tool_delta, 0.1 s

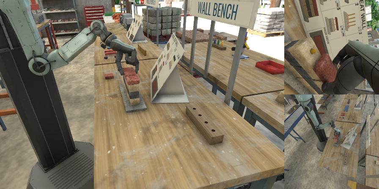R -79 353 871, 12 81 -57, 97 1 22, 33, tips 20 20 149, 20 90 150, 8 54 76, -13 52 67. Base. Camera 1359, -2 49 87, 100 4 0

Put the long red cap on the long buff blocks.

R501500501500500500485t500512498i501488498m500500500r500500500 B500500500
